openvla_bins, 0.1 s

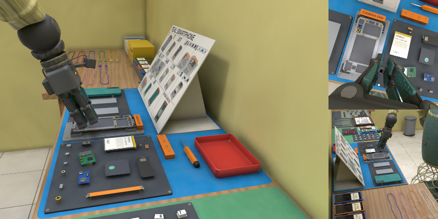R -204 22 681, 32 84 44, 21 39 -90, 13. Camera 359, 2 -92 -39

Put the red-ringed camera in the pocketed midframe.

142 122 144 128 127 128 22
